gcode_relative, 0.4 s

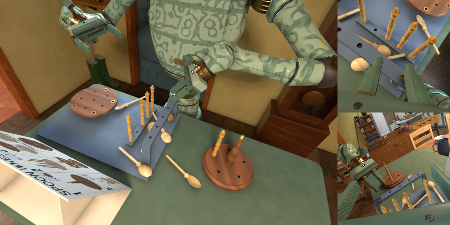R 360 -202 310, 34 94 -7, 92 -35 -15, 110. L 331 50 165, 27 -60 -76, -89 -46 5, 34. Camera 833 224 581, -68 -25 -69, -41 91 6

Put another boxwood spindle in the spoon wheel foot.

T2 G91 G1 X-30.8 Y-57.6 Z-4.4 A-3.1 B-4.2 C-7.6 S34.1
